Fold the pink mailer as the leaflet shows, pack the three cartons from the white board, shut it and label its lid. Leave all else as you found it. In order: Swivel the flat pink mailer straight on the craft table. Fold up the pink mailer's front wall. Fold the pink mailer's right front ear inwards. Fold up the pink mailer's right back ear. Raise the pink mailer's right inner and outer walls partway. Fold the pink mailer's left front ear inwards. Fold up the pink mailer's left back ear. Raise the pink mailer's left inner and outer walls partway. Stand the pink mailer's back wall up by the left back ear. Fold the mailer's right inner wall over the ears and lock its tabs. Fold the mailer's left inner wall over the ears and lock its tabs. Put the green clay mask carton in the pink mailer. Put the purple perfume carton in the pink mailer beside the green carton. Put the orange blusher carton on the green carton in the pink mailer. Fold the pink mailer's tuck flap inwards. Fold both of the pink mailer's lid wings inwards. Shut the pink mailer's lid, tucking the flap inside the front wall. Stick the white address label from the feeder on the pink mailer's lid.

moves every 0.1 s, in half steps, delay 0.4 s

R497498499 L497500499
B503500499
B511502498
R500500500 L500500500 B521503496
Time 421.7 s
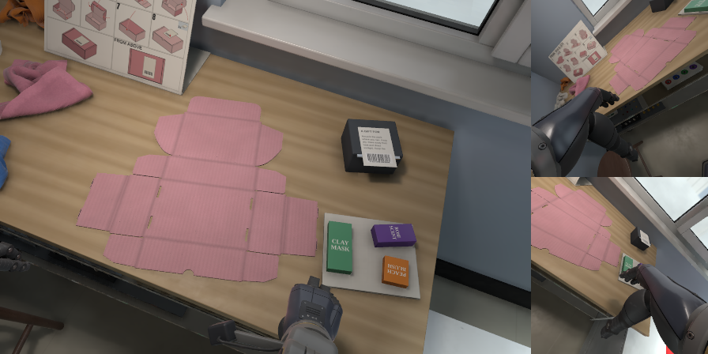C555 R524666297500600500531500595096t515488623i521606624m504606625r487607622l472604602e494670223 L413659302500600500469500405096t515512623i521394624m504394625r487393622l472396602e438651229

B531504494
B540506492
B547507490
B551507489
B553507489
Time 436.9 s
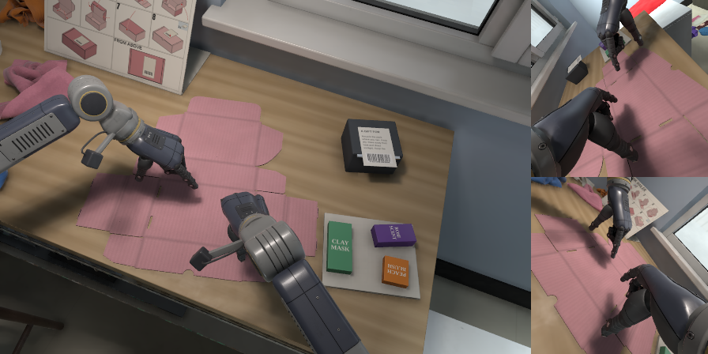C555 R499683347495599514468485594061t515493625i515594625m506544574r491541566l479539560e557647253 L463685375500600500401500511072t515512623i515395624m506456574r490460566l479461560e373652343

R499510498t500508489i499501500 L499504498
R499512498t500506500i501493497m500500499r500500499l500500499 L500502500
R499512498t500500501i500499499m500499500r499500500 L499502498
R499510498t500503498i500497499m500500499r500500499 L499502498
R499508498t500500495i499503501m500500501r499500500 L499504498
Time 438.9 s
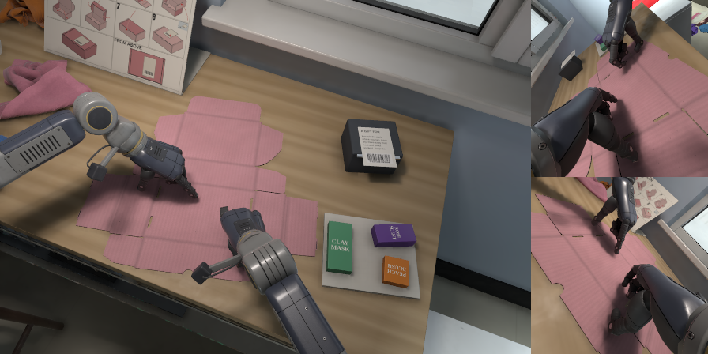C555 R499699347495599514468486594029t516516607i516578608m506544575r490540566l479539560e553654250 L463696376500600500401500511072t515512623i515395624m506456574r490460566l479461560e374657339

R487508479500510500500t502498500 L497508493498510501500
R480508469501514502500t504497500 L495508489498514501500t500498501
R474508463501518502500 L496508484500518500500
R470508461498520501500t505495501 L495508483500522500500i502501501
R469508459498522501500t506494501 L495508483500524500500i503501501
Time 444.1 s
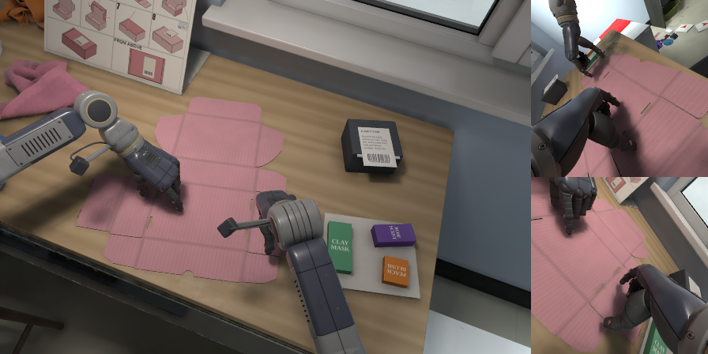C555 R518690353502600493484507598050t516503625i515591625m506544575r490540566l479539560e550656260 L459696372503600498409504541054t518500626i517405626m506456574r490460566l479461560e374655341

R520542517 L499508498500500500500
R506528499501500497500 L498506496
R500516489 L498506496
R498508486
R499508477
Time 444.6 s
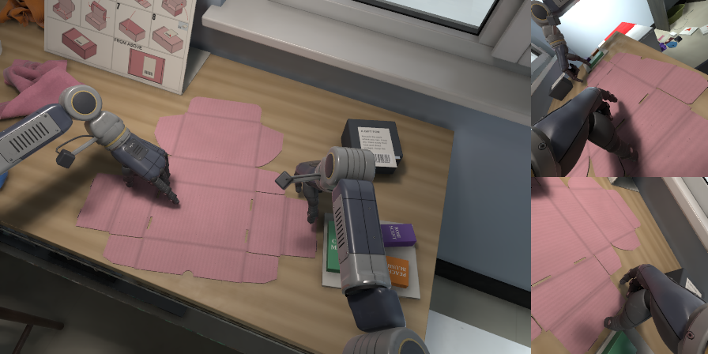C555 R538693370503598481477519595050t515503625i515591625m506544575r490540566l479539560e550644278 L454696375508600497408508539072t515512623i516394623m506456574r490460566l479461560e371656339

R498506470i501498501 L500504500
R496506460i502496501
R495506452
R493506442i501494501 L499502498t500499500
R492506434i501494501e510516448
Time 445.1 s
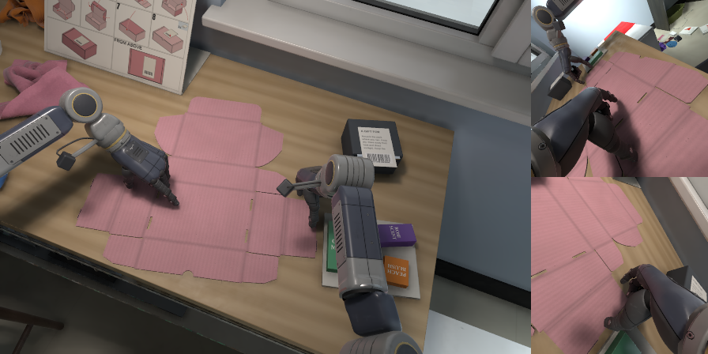C555 R539696368504598483477518596051t515503625i514594625m506544575r490540566l479539560e550646275 L454697375508600497408508539072t515513623i516394623m506456574r490460566l479461560e371656339

R488506431i501494501
R486506432i501493501 Lt500497501
R485506439
R487506449
R488506462 Lt500496500
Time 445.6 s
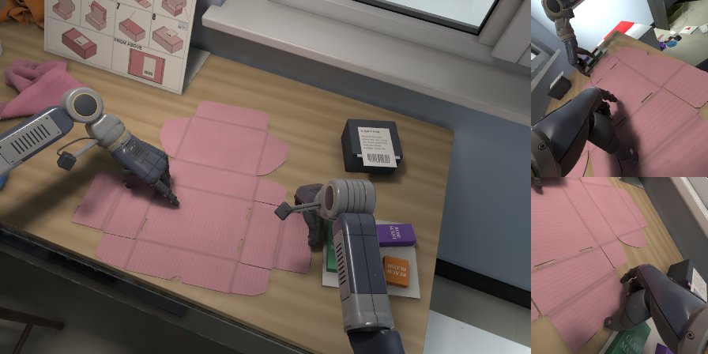C555 R538696356504598483478517596051t515503625i515594625m506544575r490540566l479539560e552651263 L454698375507600497408508539073t516514622i516394623m506456574r490460566l479461560e371656339

R491506473
R496506484 Lt499495501
Lt499495501
hold
hold
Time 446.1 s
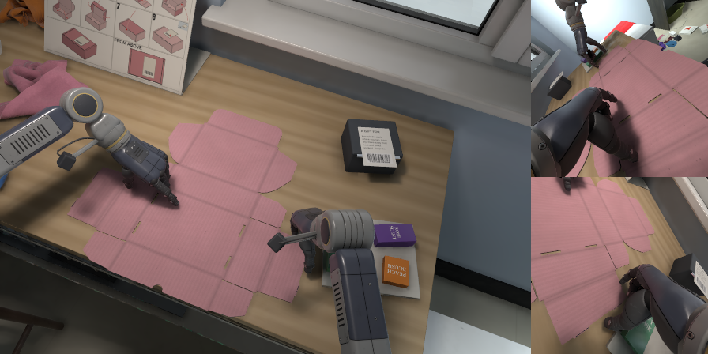C555 R535696342504598483478517596050t515503625i515591626m506544575r490540566l479539560e552656251 L454697375507600497408508539073t515513622i516394623m506456574r490460566l479461560e371656339

hold
hold
hold
hold
Ri501496500
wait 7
Ri501497501 Lt498496501
hold
hold
hold
Ri501498500
hold
hold
hold
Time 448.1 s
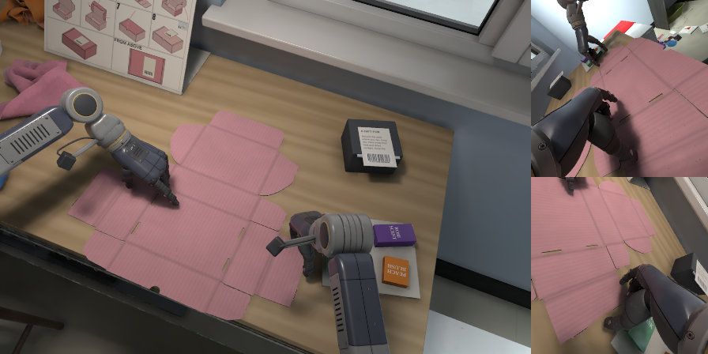C555 R534696341504598483478518596050t515503625i515591625m506544575r490540566l479539560e552656250 L454697375507600497408507539071t515511622i516394623m506456574r490460566l479461560e371656339

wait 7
Ri501498501
hold
R494494496t500503498i500492491 L501500497
R488472497500502500500t500508492i500490485e509486507 L501494497
R466464491504504500500t500511484i500490483 L504492494500500500500
R431482471512506502500t501510484i500499492 L509494485502498504500t500500501
R408498458516508502500t500503491i501498495 L514498477503498507500t501504500
R403502456518510501500t499500498i500499499 L519502472506498508500
R404502458516510502500t500505500i501493498m500500498r500500498l500500498e452546459 L521504474506498508500
R402504459517510504500t500502499i500498500m500500499r500500499l500500499e449544461 L518504477
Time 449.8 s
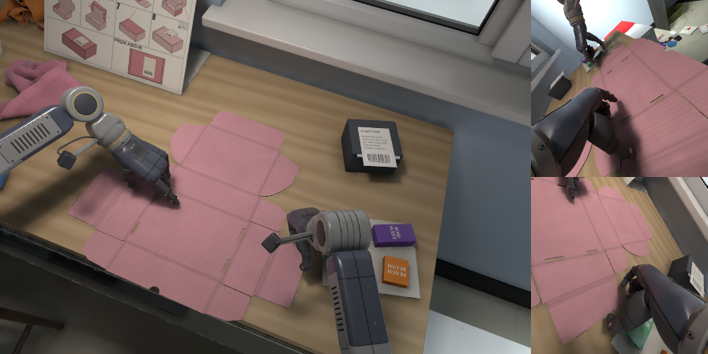C555 R531692340504599484479517596036t515511618i515580612m506544575r490540566l479539560e552655250 L454697375507600497408507539067t514508623i516394623m506456574r490460566l479461560e371656339

R402504459517508504500t501508497i501494498m500500497r500500498l500500498 L513506484
R404502458516508502500t501499498i500503500m500500501r500500501l501500501 L505508491
R407504459516508502500t500498499 L500510496
R410510462516508502500t500496500 L498512496
R423522472512506502500 L499514498t501500500
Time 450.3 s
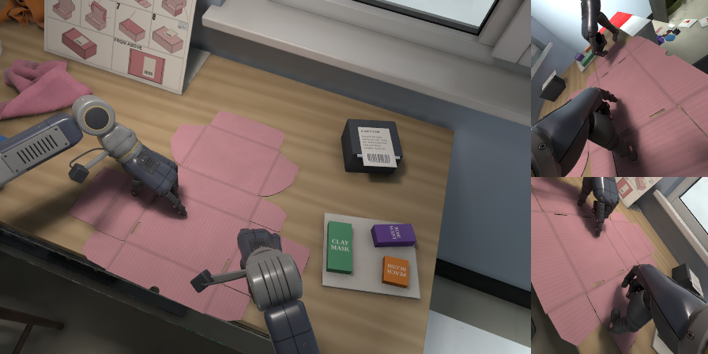C555 R505693330501600500488500599026t516518609i516575608m506544573r490540565l478539559e540669238 L459697369500600500407500537071t515512623i516394623m506456574r490460566l479461560e373656339

R441536484 L499520498
R464536491 L499522498
R484518498 L497522499
R497504499 Lt502498501
Lt502497501
